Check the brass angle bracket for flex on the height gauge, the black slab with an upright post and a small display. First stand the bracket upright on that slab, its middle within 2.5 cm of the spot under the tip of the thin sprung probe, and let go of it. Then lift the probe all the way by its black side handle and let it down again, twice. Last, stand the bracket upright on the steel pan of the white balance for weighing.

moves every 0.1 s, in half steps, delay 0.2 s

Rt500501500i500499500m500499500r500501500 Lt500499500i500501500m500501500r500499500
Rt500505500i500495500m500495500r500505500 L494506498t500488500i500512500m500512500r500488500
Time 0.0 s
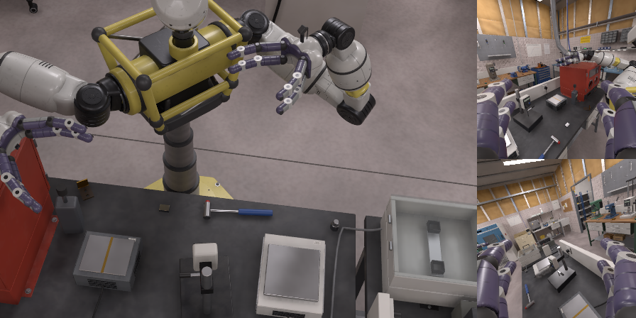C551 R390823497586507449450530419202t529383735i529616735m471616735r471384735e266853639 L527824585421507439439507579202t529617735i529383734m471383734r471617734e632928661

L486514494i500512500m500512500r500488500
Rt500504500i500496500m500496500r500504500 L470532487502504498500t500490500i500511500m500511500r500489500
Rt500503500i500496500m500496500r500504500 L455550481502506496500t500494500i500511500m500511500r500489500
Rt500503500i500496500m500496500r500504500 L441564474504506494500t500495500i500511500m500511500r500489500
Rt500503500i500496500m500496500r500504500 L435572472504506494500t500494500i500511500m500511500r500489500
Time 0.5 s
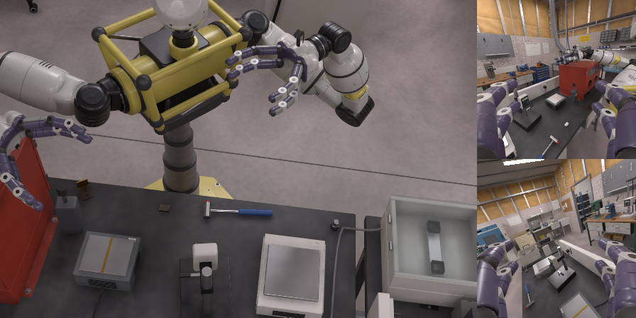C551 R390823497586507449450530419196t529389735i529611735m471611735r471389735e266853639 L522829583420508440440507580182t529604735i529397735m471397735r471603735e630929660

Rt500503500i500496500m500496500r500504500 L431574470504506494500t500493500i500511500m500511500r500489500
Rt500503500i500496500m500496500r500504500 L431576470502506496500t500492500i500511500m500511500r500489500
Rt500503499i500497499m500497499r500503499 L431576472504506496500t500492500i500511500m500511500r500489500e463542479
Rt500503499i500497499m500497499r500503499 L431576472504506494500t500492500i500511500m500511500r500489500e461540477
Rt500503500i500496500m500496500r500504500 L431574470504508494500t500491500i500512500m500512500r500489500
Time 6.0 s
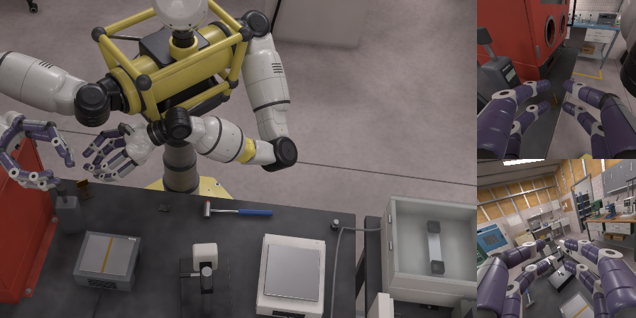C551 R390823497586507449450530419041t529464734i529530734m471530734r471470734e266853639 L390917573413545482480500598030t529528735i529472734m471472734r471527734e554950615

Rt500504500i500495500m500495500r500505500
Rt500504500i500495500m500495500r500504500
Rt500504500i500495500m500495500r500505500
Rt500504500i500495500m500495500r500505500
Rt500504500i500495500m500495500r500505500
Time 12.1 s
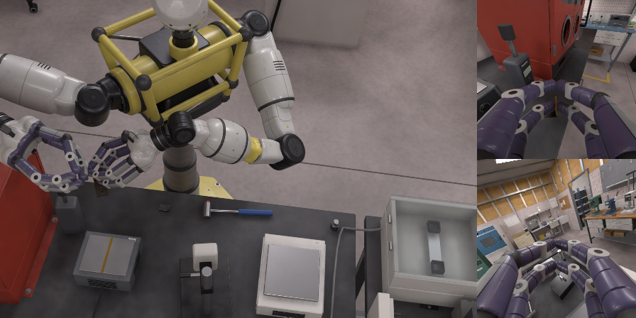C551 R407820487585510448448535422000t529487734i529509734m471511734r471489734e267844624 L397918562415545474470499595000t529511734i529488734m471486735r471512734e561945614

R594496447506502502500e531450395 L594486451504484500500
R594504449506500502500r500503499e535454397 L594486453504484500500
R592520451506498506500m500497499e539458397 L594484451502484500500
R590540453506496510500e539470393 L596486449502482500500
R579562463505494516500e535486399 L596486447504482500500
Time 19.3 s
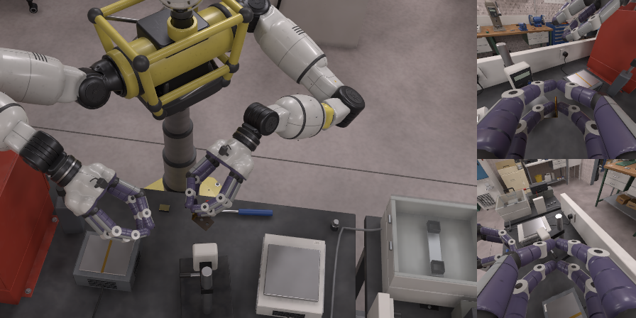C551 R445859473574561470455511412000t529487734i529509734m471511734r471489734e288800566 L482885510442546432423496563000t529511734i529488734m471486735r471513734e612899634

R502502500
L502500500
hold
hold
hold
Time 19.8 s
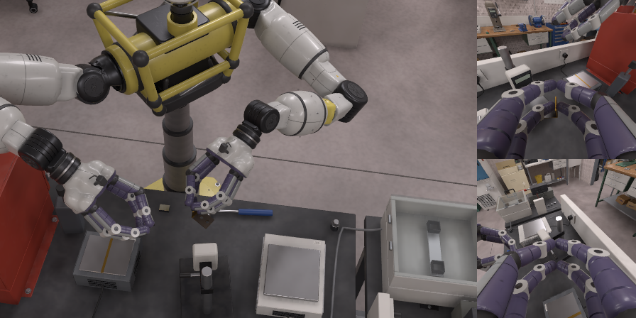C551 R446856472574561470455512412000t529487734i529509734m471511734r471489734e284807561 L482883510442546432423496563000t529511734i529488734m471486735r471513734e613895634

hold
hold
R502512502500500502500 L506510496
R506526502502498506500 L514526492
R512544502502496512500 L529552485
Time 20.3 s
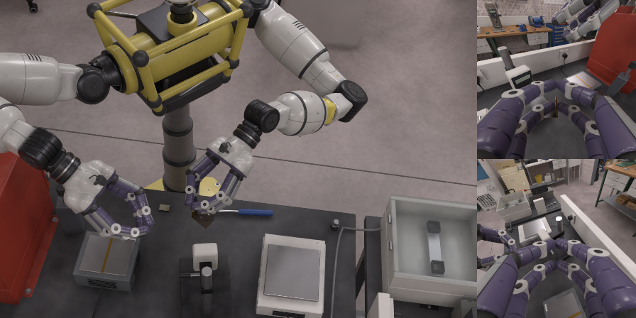C551 R445856472574561470455511412000t529487734i529509734m471511734r471489734e284807561 L482882510442546432423496564000t529511734i529488734m471486735r471513734e613895634

R514558500503496516500 L539572477498502498500
R514572502503496520500 L551584470
R514574502503494520500e545462465 L557580464496502500500
R514576504503494522500e551460462 L555576456498502498500
R516576503505494522500e557460460 L546568449498502498500
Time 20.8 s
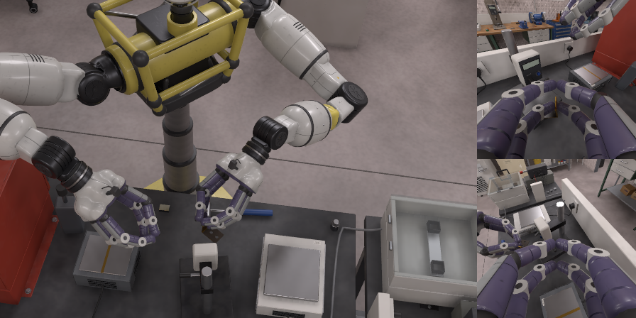C551 R448871473566571474457508410000t529487734i529509734m471511734r471489734e290802556 L492899504442546433424498564000t529511734i529488734m471486735r471513734e615902640

R516578503505494520500e563460460 L518554447
R516578503505494520500e565462460 L492544450
R516576505503494520500 L471536455
R514576504503494520500 L469534463
R516572503503496518500 L479530477
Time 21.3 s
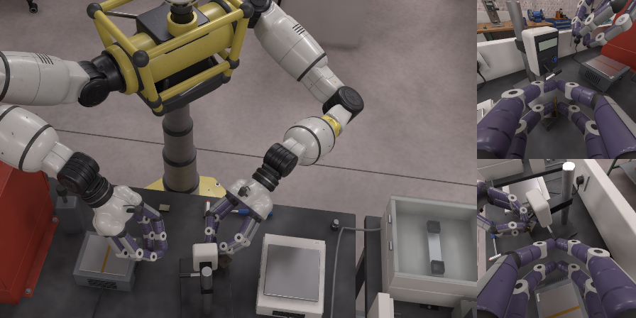C551 R452892474552583481461504408000t529487734i529509734m471511734r471489734e306791545 L497914491440546434425499566000t529511734i529488734m471486735r471513734e613908640

R514564502503496516500 L490522490
R510548504502496514500 L496510498
R506534502500498510500
R502516500
R500504502500500500500
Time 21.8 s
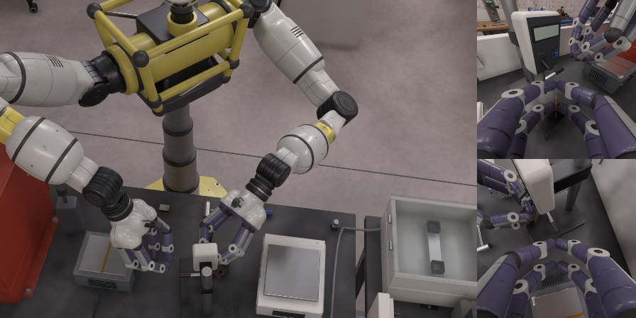C551 R455909475539591485464500407000t529487734i529509734m471511734r471489734e324784535 L493920487441546433425499566000t529511734i529488734m471486734r471513734e608911637

hold
hold
hold
R502512498 L500500500
R502528498e514498488
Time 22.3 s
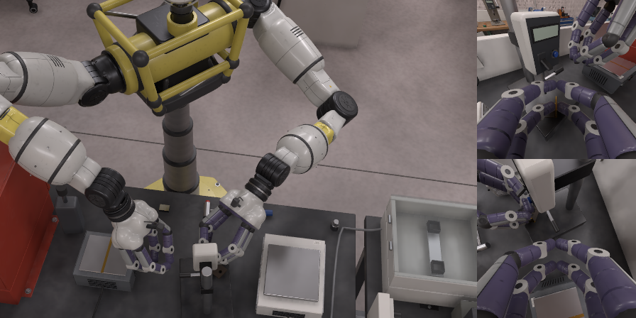C551 R455910475538591485464500407000t529487734i529509734m471511734r471489734e327783534 L493920487442546433424500565000t529511734i529488734m471486734r471513734e608911637

R506552498e527500481
R510566498e537502473 L500500500498500500500
R522564495e549504468 L498502498496500502500
R536548487e557500466 L494500492494500506500
R545520483e553498474 L490502488490500510500
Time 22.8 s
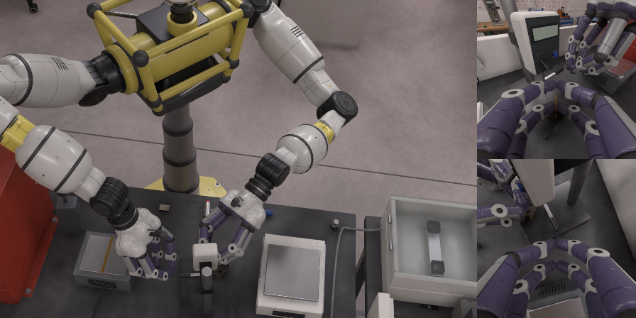C551 R457922475538591486464500407000t529487734i529509734m471511734r471489734e332783530 L493920487442545432424500565000t529511734i529488734m471486734r471513734e608911637

R543498483e543496483 L488502486486500512500
R528480491e518496495 L488502486484500513500
R512476496e502496502 L488500488484500513500
R502484498i500496499m500496499r500504499e492496506 L490502490484500513500
R500494500e496500502 L492504492486500514500
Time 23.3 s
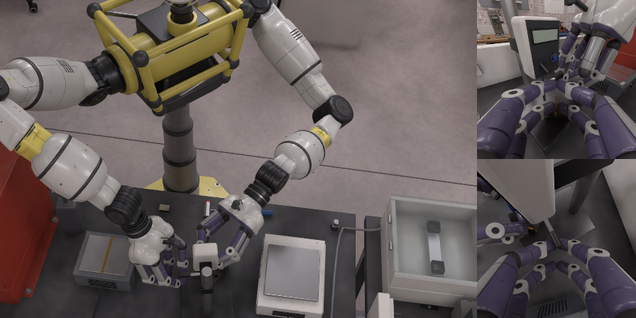C551 R466924472538592486464500407000t529487734i529510734m471511734r471489734e343783523 L490920483438533429425500566000t529511734i529488734m471486734r471513734e605918639

Re498502500 L494504492486498512500
L496504494488498512500
Ri500496498 L496502496490500510500
L498502496492500506500
R502502500 L498500498494498504500
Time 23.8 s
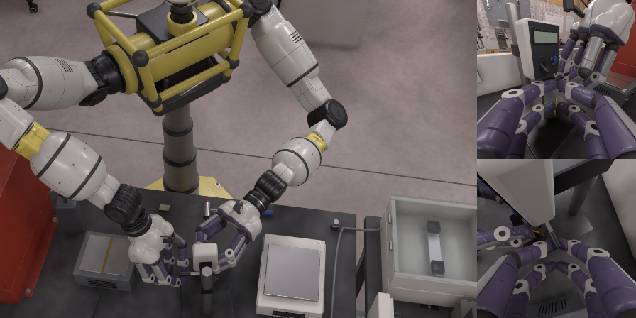C551 R466923471538591485464500407000t529487734i529509735m471511734r471489734e343783524 L488920481435518426425500566000t529511734i529488734m471487734r471513734e601927642

R500506500
R500512500m500497498 Lt500501500i500500499m500501499r500499499
R500514500 Lt500505500i500495500m500497500r500504500
R500514500 Lt500508500i500492500m500494500r500507500
R500508500i500497499m500497499r500502499 Li500493501m500494500
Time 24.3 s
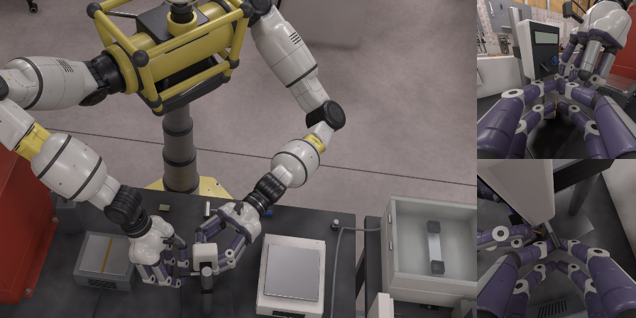C551 R466925471538591485464500407000t529487734i529509734m471511734r471489734e343783523 L488919480435514425424500565000t529512734i529488734m471486734r471513734e600930644

R500506500m500497499 Lt500504501
L502500500
L506500506502502498500
L510498512
L517494523506500496500
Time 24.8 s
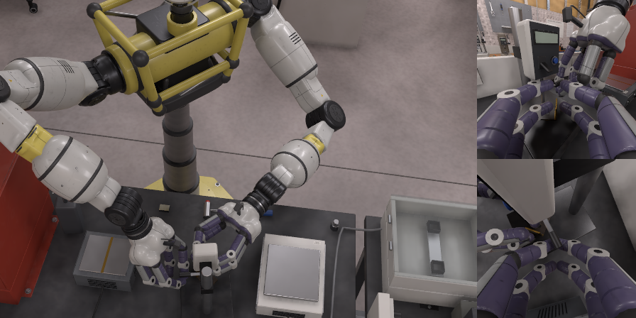C551 R466926471538591485464500407000t529487734i529509734m471512734r471489734e344783523 L488919481435514425424500565014t529520735i529481734m471480734r471520734e600930644

L523494529508500494500
L523490525506500494500
L515496517504502496500
L506496508502502498500
hold
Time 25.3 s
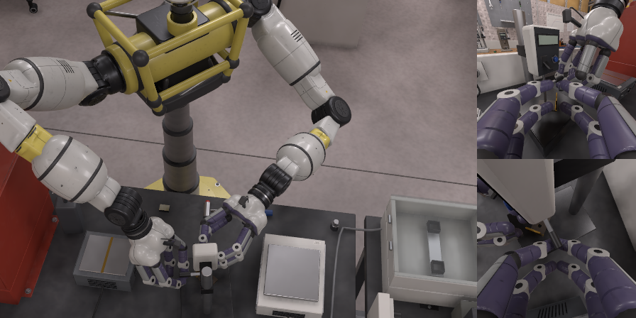C551 R466926471538591485464500407000t529487734i529509734m471512734r471489734e344784523 L493918486436520426424500565014t529520735i529481734m471480734r471520734e606928647

hold
hold
R500490500
R500480500
R500468500r500503499
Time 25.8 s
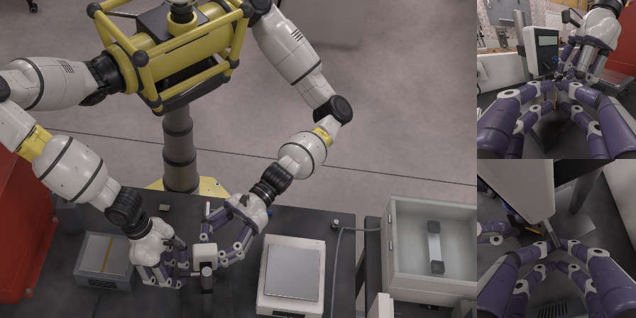C551 R466926471538591485464500407000t529487734i529509734m471512734r471489734e344783523 L493918487436521426425500566014t529520735i529481734m471480734r471520734e607926647

R500464500m500496499r500504499
R500458500
R500460502
R502468502i500496498
R500480502
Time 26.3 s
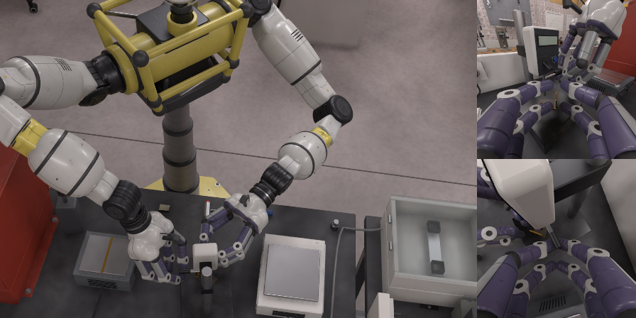C551 R466917471538591485464500407000t529487734i529510735m471511734r471489734e340783525 L493918487436521426425500566014t529520735i529481734m471480734r471520734e607926647

R500490500i500495498
Rt500509497i500484493m500487494r500513494 L500500500
Rt500516493i500473487m500476488r500524488
Rt500519491i500468483m500470484r500529484
R500494502m500471485r500529485
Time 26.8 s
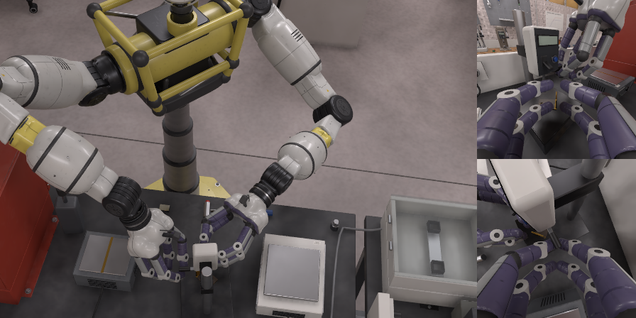C551 R466914471538591486464500407000t529489733i529511735m471511734r471490734e339782526 L493918487436521426425500566014t529520735i529481734m471480734r471520734e607926647

R500490502i500469484m500471486
R500488502m500470486r500529486
R500486502r500530486
Rm500471486r500529486
Rt500517492m500470485r500530485
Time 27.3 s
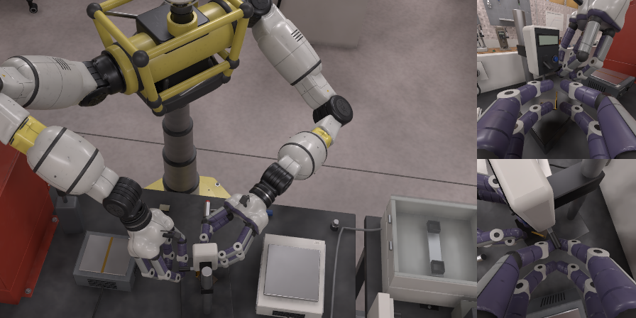C551 R466914471537592486464500407000t529490733i529509735m471509734r471490734e339782526 L493918487436521426425500566014t529520735i529481734m471480734r471520734e607926647

Rr500529485
R500490502i500469484m500469485r500531485e496494508
R500498502
R500508502
R500524502t501517492
R500536502
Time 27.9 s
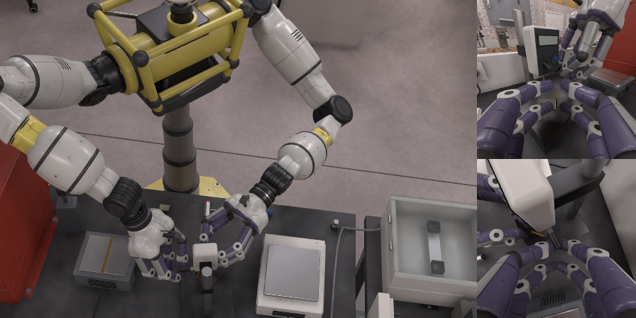C551 R466915471537592486464500407000t529491733i529509735m471509734r471491734e340781526 L493918487436521426425500566014t529520735i529481734m471480734r471520734e607926647

R500542500
R498538500 L500500500
R498530502
R500522502
Rt500515493i500472486m500472486r500528486
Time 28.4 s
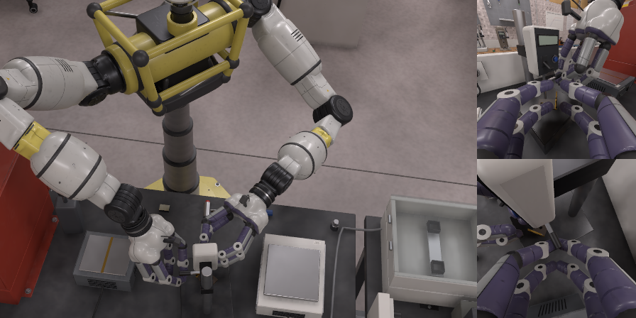C551 R466923471538591486464500407000t529491733i529509735m471510735r471491735e343783524 L493918487436521426424500566014t529520735i529481734m471480734r471520734e607926647

Rt500517492i500472485m500471485r500529485
R500490498t500518491i500470484m500470484r500530484
R500482500
R500468500
R500460500i500469484m500469484r500531484
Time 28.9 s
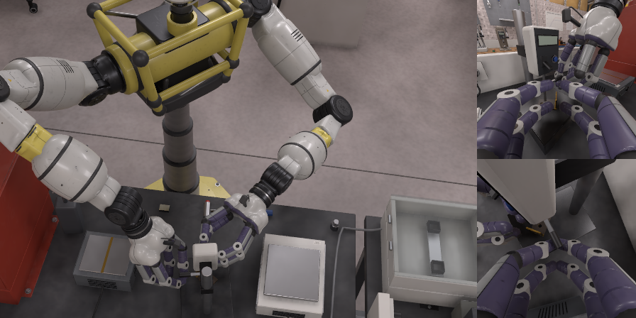C551 R466925472538591485464500407000t529490733i529509735m471510734r471491735e344783523 L493918487436521426425500566014t529520735i529481734m471480734r471520734e607926647

R500454500
R500458500e487492516
R500468500t500515493i500472486m500472486r500528486e492492512
R500478500t500517491i500469484m500469484r500531484e494496508
R500484500t500517492
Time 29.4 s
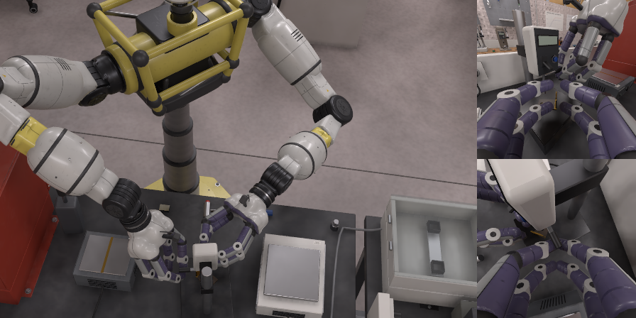C551 R466916471538591485464500407000t529491733i529509735m471510734r471491735e340782526 L493918487436521426425500566014t529520735i529481734m471480734r471520734e607926647

hold
hold
hold
R500496502
R500506502
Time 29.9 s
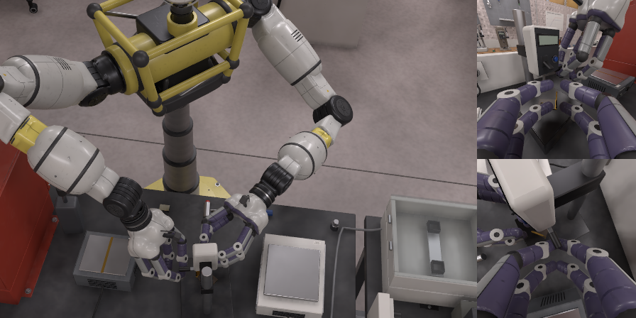C551 R466914471537592486464500407000t529491733i529509735m471510734r471491735e340782527 L493918487436521426425500566014t529520735i529481734m471480734r471520734e607927647

R500522502
R500538502
R498546502
R498540502 L500500500
R498530502
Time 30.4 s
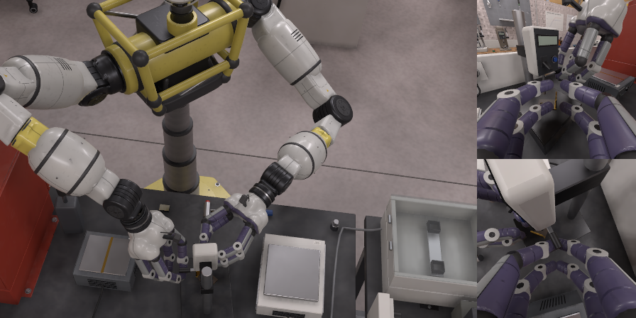C551 R466919471538591485464500407000t529491733i529509735m471510734r471491735e341782525 L493918487436521426424500566014t529520735i529481734m471480734r471520734e607927647

R498522500
R498514500
Ri500470483m500470484r500530484
hold
hold
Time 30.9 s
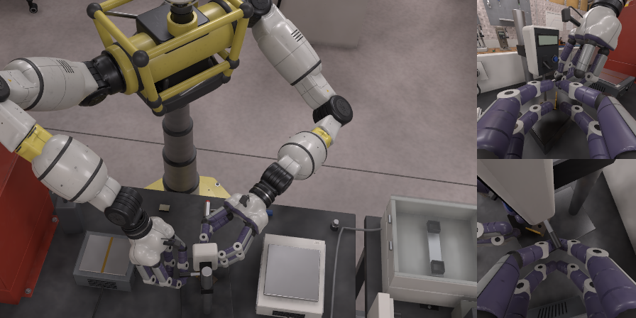C551 R466926471538591485464500407000t529490734i529509735m471510734r471491735e344784523 L493918487436521426425500566014t529520735i529481734m471480734r471520734e607927647

L490502490498500502500
Ri500470484 L483504479494500504500
R500500500t500512494i500477488m500477489r500523489 L477508475492500506500
Rt500506497i500486493m500486494r500514494 L479506477492500506500
Rt500500499i500495497m500495497r500505497 L488504488496498504500
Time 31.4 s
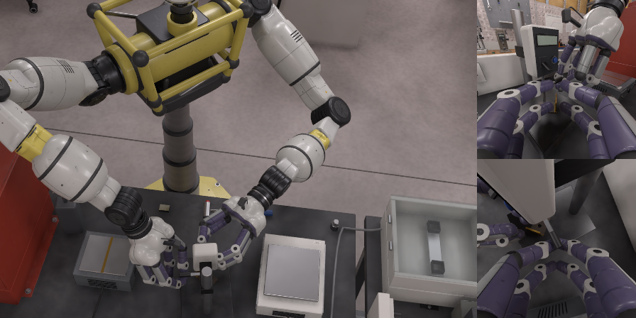C551 R466926471538591485464500407000t529490733i529509735m471510734r471491735e344783523 L491918484435518426425500566014t529520735i529481734m471480734r471520734e605927646

Rt500498499i500498498m500497498r500502498 L496500496
Rm500497498
Rm500497498 Lt500494499i500505500m500504500r500495500
hold
Rt500501500 Lt500495500i500505500m500504500
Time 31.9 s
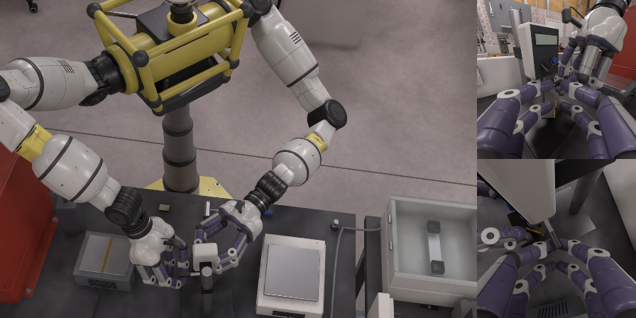C551 R466926472538591485464500407000t529487733i529510734m471511734r471489734e344783523 L489919482435514425424500565014t529520735i529481734m471480734r471520734e602929644

Rt500498501i500502500m500501500r500499500 Lt500496500i500505500m500504500r500495500
Lt500496500i500505500m500504500r500495500
Rt500499501 Lt500495500i500505500m500504500r500495500
Rt500501500i500500501 Lt500499500i500502499m500502499r500498499
R500492500t500502500i500499500m500499500r500501500 Lt500499499i500504498m500504498r500496498
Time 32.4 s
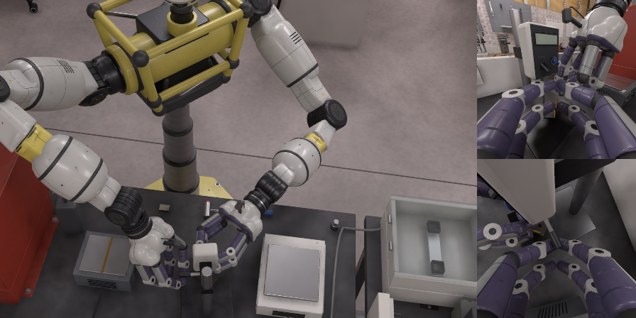C551 R466926471538591485464500407000t529485734i529511734m471512734r471488734e344783523 L489919482435514425424500565000t529512734i529488735m471485735r471513735e602930645

R500486500t500502500
R500482500t500501499i500495497m500497498r500503498
R500484500t500508496i500484493m500486493r500515493
R500488500t500516493i500474487m500476488r500525488
Rt500515493
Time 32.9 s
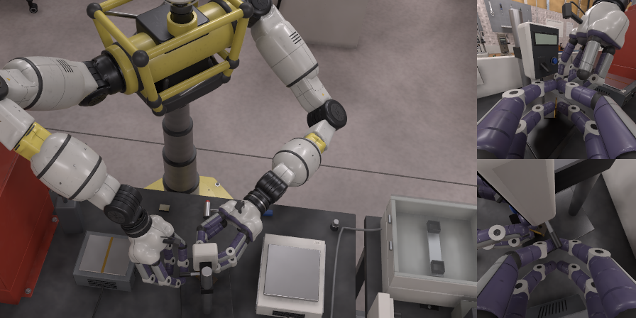C551 R466923471538591485464500407000t529487733i529510734m471511734r471489734e343783524 L488919482435514425424500565000t529512734i529489734m471486734r471512735e602930644

Rt500508496i500484492m500486493r500514493 L500500500504500498500
Rt500501499i500493497m500494498r500505498 L502498502508500494500t500498499
Rt500497501i500499500m500501500r500498500 L502496504512500488500
Rt500497500i500500499m500501500 L504496504517500485500
Rm500501500 L504496504521502483500
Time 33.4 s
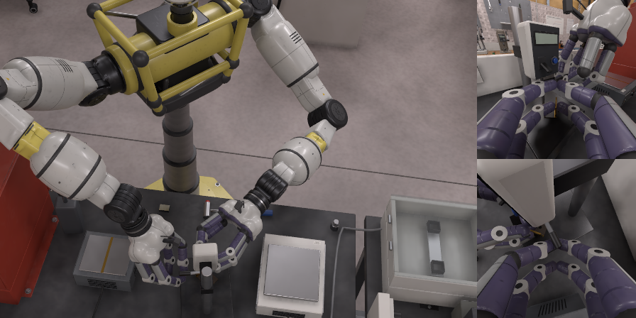C551 R466922471538591485464500407000t529488733i529509734m471511733r471490733e342783524 L489919482436519426424500565000t529512734i529489734m471486734r471512735e602928644

R500502500t500503498i500494497m500496498r500505498 L506496504523502481500
R500508500t500511496i500483493m500485493r500516493 L506494504525500479500m500503499
R498516502t500518492i500473487m500475487r500525487 L506494506525500477500
R484518507t500514494i500477489m500479489r500521489 L506494506527500477500
R466512513t500507496i500486493m500488494r500512494e474498513 L508490508527500477500
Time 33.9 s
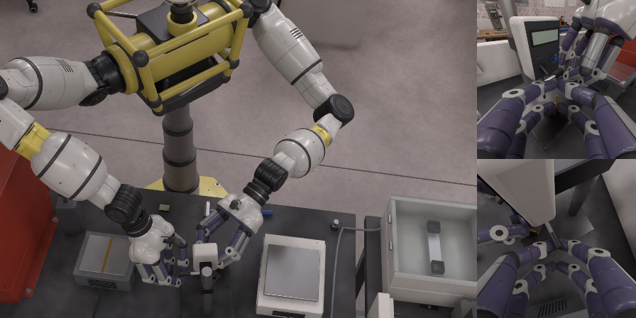C551 R466924471538591485464500407000t529488732i529508733m471511732r471490732e343783524 L490919484441542431424500565000t529512734i529489734m471486734r471512735e605915637

R449496518t500501499i500495498m500496498r500503498e451498526 L515474521521502483500
R441480522t500496501i500502501m500503501r500496501e433502536 L527454535514502488500
R439462524m500503501e420506545 L537442541
R439444524e416504553 L537440541504500496500
R439436522t500503499i500496498m500496499r500504499e420506557 L525456533
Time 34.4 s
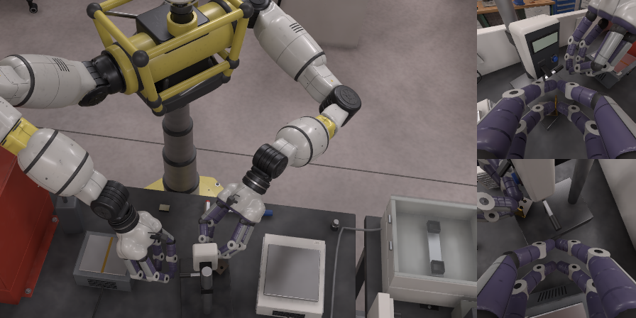C551 R455923476539591485464500407000t529485733i529509733m471512732r471488732e334783528 L495914490448560440424500565000t529512734i529489734m471486734r471512734e607897630

R441436520t500511495i500484492m500484493r500516493e426506556 L515470521
R445440520t500518492i500475487m500474488r500526488e434508554 L508486508
R451446518t500514494i500479490m500479490r500521490e446506548
R464462513t500508497i500488495m500488495r500512495e467504535
R478478507t500501499i500497498m500496498r500504498e483500519
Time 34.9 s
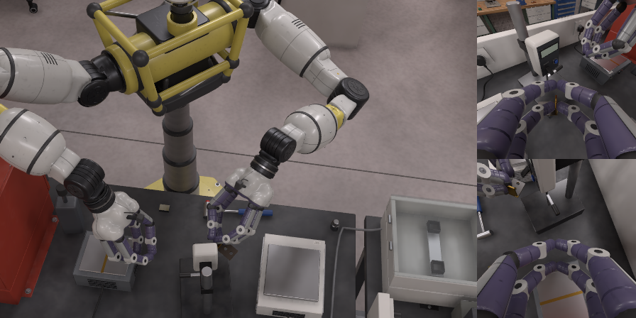C551 R440907482540590484464500407000t529487732i529507732m471510732r471490732e312786544 L501905496449562440424500565000t529512734i529489734m471486734r471512734e614890634

R490490504t500497501i500503501m500503501r500497501e496498508
Rt500497501i500504501m500503501r500497501e502496500
hold
Rt500503499i500496499m500496499r500504499
Rt500511495i500484493m500484493r500516493
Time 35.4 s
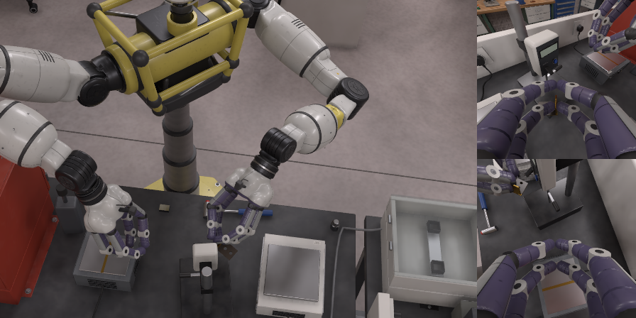C551 R436902483539591485464500407000t529484733i529510733m471513733r471487733e306787550 L501905496448562441424500565000t529512734i529489734m471486734r471512734e613890633

Rt500519492i500474487m500474487r500526487
Rt500514494i500480490m500479490r500521490
Rt500507497i500489495m500488495r500512495
Rt500500499i500497499m500497499r500503499
Rt500496501i500503501m500503501r500497501 Lt500499499i500502498
hold
Ri500503501 Li500502499
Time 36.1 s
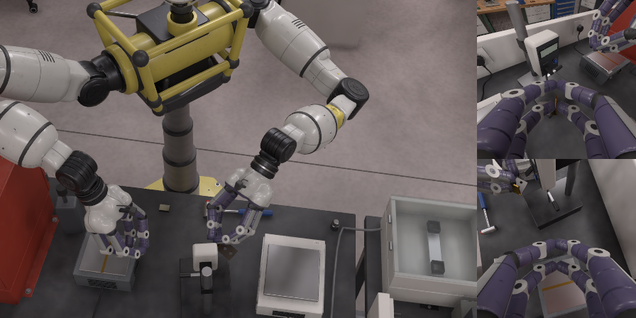C551 R436902483538591485464500407000t529486732i529507732m471510732r471490732e306786549 L501905496449562441424500565000t529512734i529489734m471486734r471512734e613890633

Rt500506498i500492497m500491497r500509497 Li500503499
Rt500515494i500480491m500480491r500520491 Lt500498500
Rt500518492i500475487m500474487r500526487
Rt500514494i500480490m500479490r500521490
Rt500507496i500489494m500488494r500512494 Li500503499
